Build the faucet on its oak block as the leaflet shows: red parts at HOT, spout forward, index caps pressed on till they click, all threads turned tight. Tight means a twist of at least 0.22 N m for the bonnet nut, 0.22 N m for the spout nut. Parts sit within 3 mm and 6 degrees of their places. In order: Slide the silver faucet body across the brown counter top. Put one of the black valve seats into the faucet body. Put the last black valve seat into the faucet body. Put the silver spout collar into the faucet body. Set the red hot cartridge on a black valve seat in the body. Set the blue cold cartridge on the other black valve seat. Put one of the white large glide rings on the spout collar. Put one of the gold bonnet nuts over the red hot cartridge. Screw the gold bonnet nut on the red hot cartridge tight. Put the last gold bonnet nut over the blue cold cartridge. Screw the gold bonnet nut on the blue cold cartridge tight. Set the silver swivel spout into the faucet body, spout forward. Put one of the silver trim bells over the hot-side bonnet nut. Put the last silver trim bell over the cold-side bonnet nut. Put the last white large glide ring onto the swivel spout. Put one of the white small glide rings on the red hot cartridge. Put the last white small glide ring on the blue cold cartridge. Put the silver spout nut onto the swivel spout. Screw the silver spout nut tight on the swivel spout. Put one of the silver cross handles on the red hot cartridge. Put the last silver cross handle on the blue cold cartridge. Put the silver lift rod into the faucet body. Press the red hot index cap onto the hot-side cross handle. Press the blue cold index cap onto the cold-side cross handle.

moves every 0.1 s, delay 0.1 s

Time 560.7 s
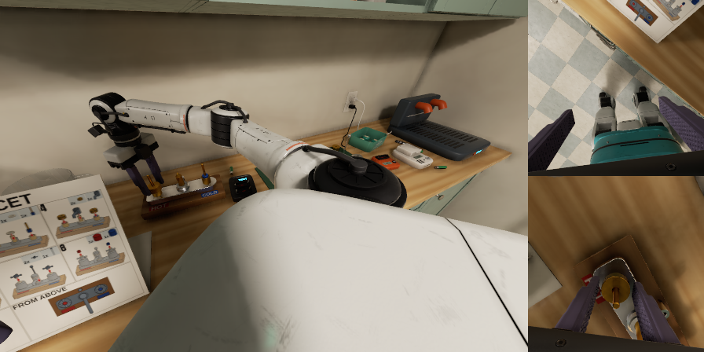C539 R407610359500600500507500600050e481549348 L443551240500600500532500595128e423500169 E429539

R501500500500446500500
R500500500500446500500
R500500500500446500500
R500500500500446500500
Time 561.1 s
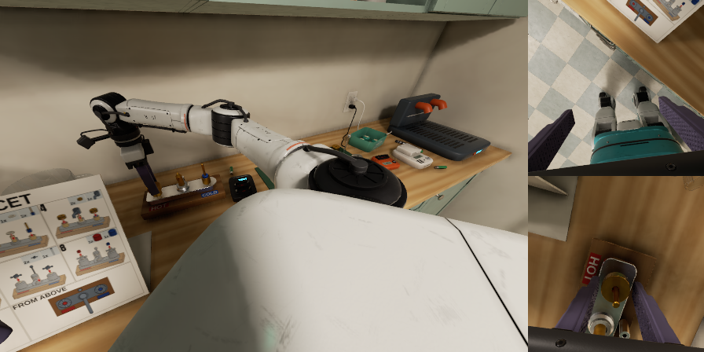C539 R407610359499600499431500573050e481548348 L443551240500600500532500595128e423500169 E429539

R500500500500446500500
R500499500500446500500
R500499500500445500500
R500500500500445500500
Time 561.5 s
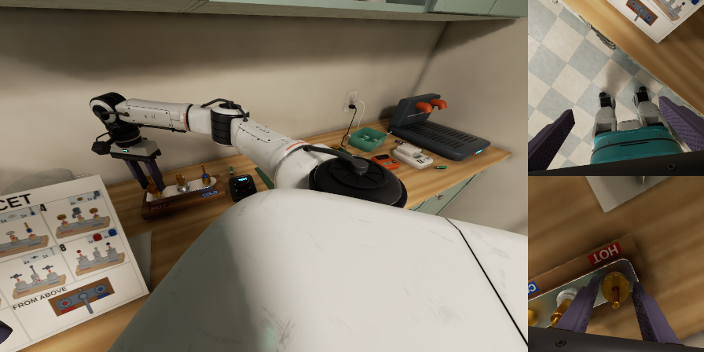C539 R407610359500600499400500499050e481548348 L443551240500600500532500595128e423500169 E429539

R500501500500446500500
R500500500500446500500
R500500500500446500500
R500500500500450500460
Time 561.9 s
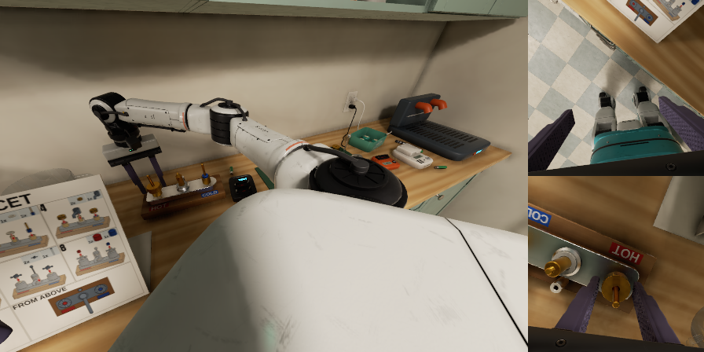C539 R407610359500600499426500432050e481548347 L443551240500600500532500595128e423500169 E429539

R500500500500469500460
R500500500500489500460
R500500500500499500460
R500500500500500500490
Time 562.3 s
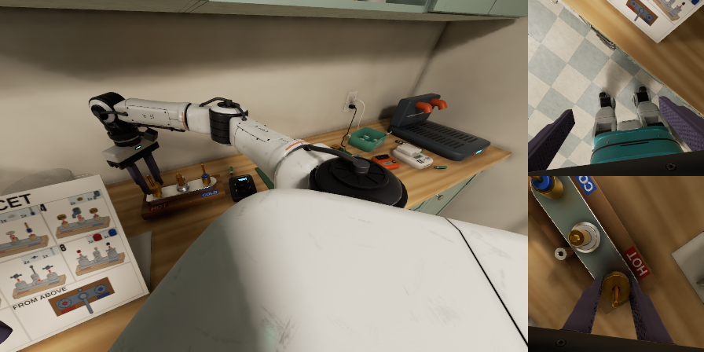C539 R407610359501600499467499406040e481547347 L443551240500600500532500595128e423500169 E429539

R500500500500500500490
R500500500500501500490
hold
R500500500500500500500
hold
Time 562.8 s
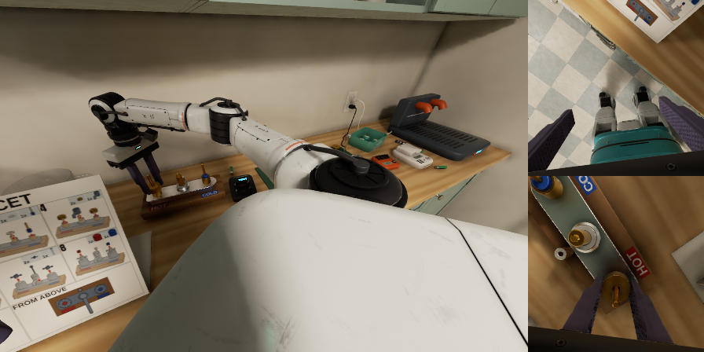C539 R407610359501600499466499406040e481547347 L443551240500600500532500595128e423500169 E429539

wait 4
R500500500500523500500
R500500500500546500500
R500500500500553500500
R500500500500554500500
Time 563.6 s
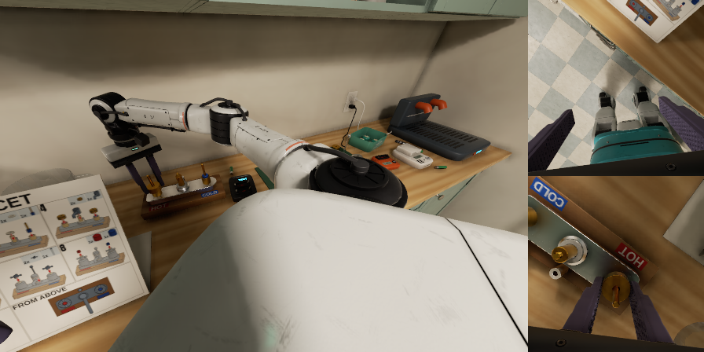C539 R407610359500600499429499430040e481548347 L443551240500600500532500595128e423500169 E429539

R500500500500554499500
R500500500500554499500
R500500500500554499500
R500500500500555499500
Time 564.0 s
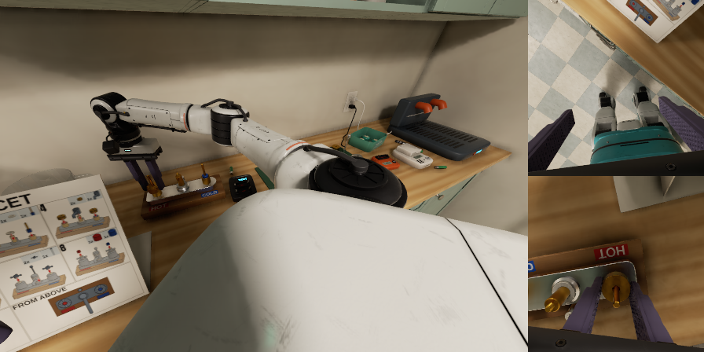C539 R407610359500600499401500514040e481548348 L443551240500600500532500595128e423500169 E429539

R499500500500555499500
R499500500500554499500
R499500500500554499500
R499500500500554500500
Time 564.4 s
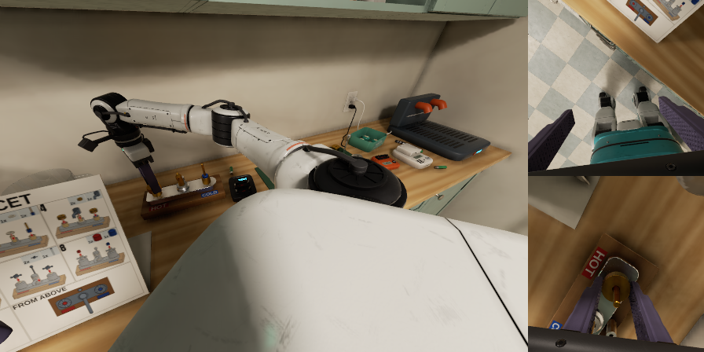C539 R407610359500600499436500576040e481549348 L443551240500600500532500595128e423500169 E429539

R499500500500554500500
R499499500500555500500
R498499500500555500500e498498499
R498499501500554500500
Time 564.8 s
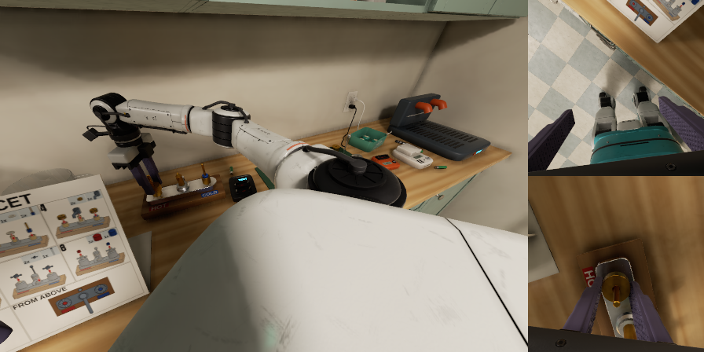C539 R408610359500600500523500597040e481549348 L443551240500600500532500595128e423500169 E429539

R498499501500554500500
R499499501500555500500
R499499501500555500500
R499499501501554500500
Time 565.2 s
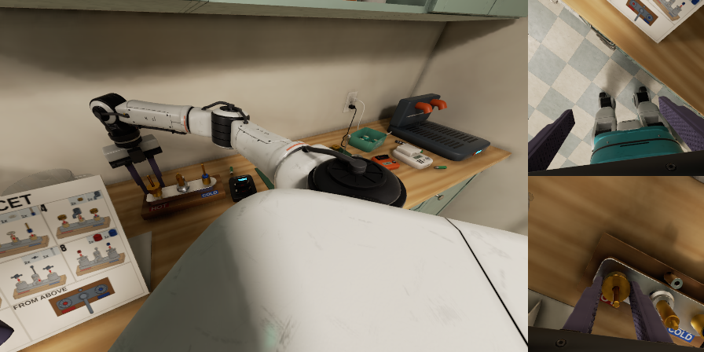C539 R407610359500600499587500549040e481550347 L443552240500600500532500595128e423500169 E429539

R499499501501554500500
R499499502501554500500
R499499502500555500500
R500499502500555499500
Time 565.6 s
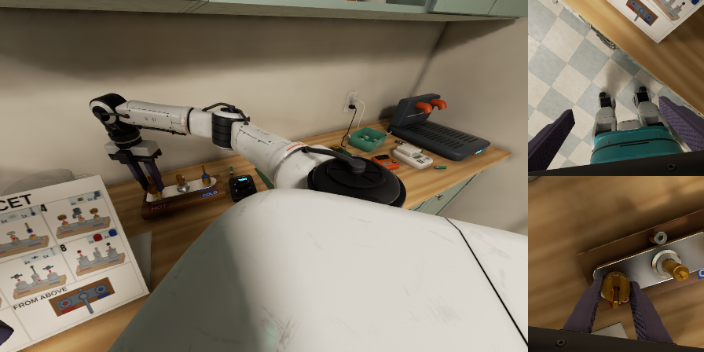C539 R407610359500600500598500479040e481550348 L443552240500600500532500595128e423500169 E429539

R500499502500554499500
R500499501500554499500
R500499501500555499500
R500499501500551499510
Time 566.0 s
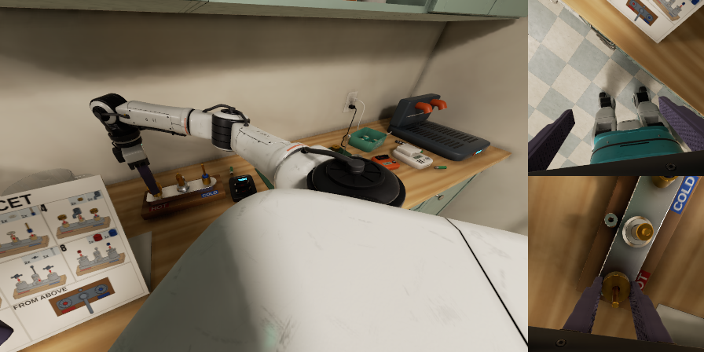C539 R407610359500600500541500409040e481552347 L443552240500600500532500595128e423500169 E429539

R500499501500532499500
hold
hold
hold
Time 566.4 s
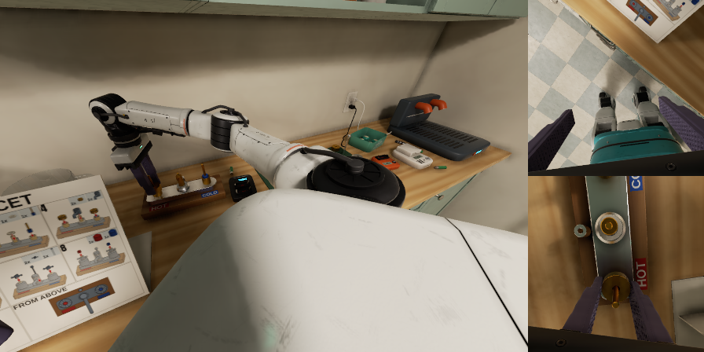C539 R407610359500600500514500401048e481552347 L443552240500600500532500595128e423500169 E429539

hold
hold
hold
R501500500500478500500
R500500500500456500500
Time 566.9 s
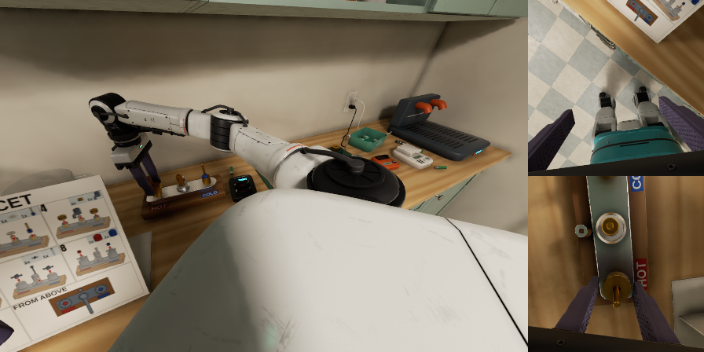C539 R407610359501600500528500404050e480551347 L443552240500600500532500595128e423500169 E429539

R500500500500449500500
R500500500500449501500
R500500500500449501500
R500500500500448500500
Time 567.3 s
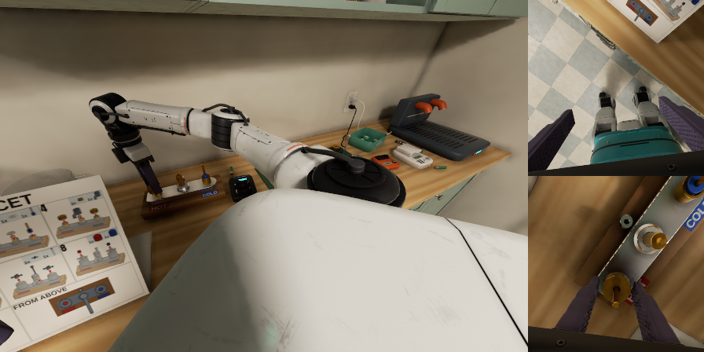C539 R407610359500600500582500443050e481551347 L443552240500600500532500595128e423500169 E429539

R500500500500448500500
R500500500500449500500
R500500500500449500500
R500500500500448500500
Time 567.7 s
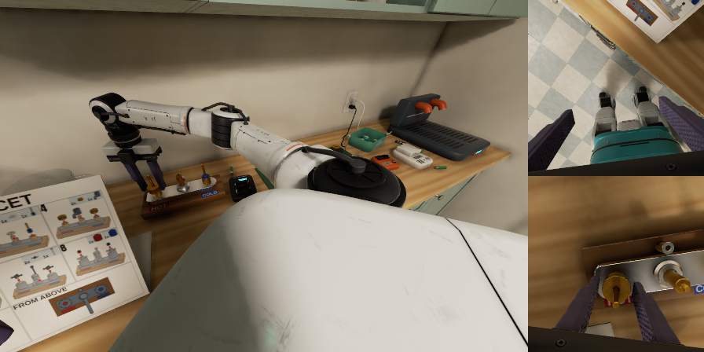C539 R407610359500600500596500527050e481550347 L443552240500600500532500595128e423500169 E429539

R500500500500448501500
R500500500500448501500
R500500501500449500500
R500499500500449500500
